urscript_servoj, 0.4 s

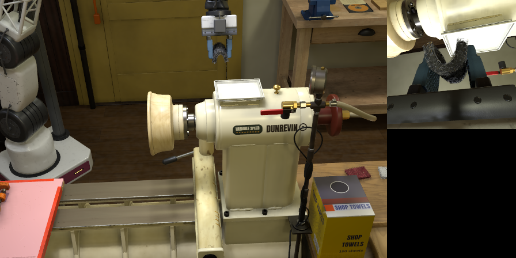R joints -22 10 8 78 -24 75 71, 851 251 1378, 30 -30 -91, 71 71 0, 40. Camera 1641 -670 1992, -57 58 -58, 73 68 -3
servoj([-0.3775, 0.1752, 0.1348, 1.3606, -0.4121, 1.3132, 1.2395])
rq_move(147)

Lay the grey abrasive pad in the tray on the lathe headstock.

servoj([-0.3206, 0.2838, 0.1310, 1.2561, -0.4033, 1.2908, 1.1866])
